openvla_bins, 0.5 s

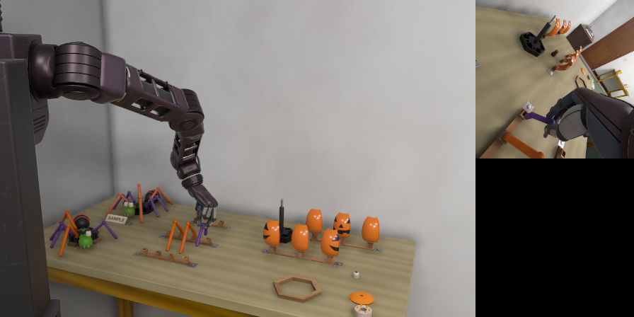R -103 194 1414, -19 97 12, 91 22 -35, 6, tips 12 30 105, 20 49 106, 6 48 105, -8 34 51, -18 33 45. Base. Camera 611, 0 -97 -24

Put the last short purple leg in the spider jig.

128 118 125 128 127 128 0 128 128 128 128 128 128 128 128 128 128 129 127 128 129 128 128 128 128
